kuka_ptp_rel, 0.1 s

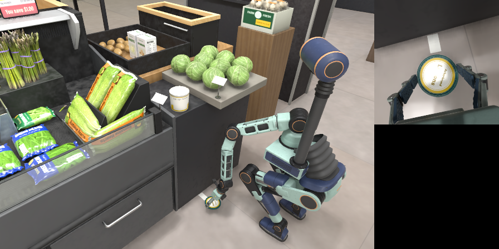R joints -32 108 18 79 45 -35 159, 342 275 47, 32 1 -95, 3 -100 -1, 115. Torso joints 14. Camera -410 1216 1584, 60 -55 -58, -67 -74 0

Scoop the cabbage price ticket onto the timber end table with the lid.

PTP_REL {A1 0.25, A2 0.52, A3 -0.06, A4 -0.64, A5 0.31, A6 0.21, A7 0.02}
GRIP(105.0)
